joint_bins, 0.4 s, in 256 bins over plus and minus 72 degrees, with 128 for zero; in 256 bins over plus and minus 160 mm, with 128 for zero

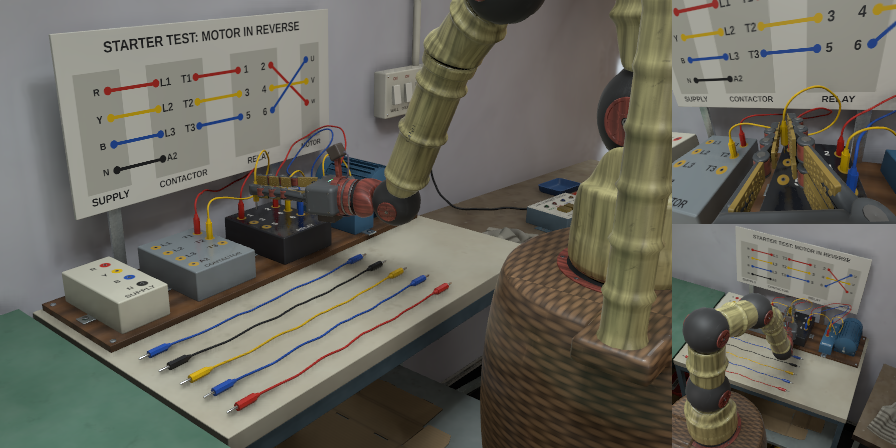R joints 11 5 96 54 153 64 11, 735 -22 141, 97 22 -7, 22 -97 -1, 10. Torso joints 302. Base. Camera -239 847 561, 63 -69 -35, -74 -67 -1

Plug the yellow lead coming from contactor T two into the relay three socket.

128 136 127 123 128 129 128 0 128 128 128 128
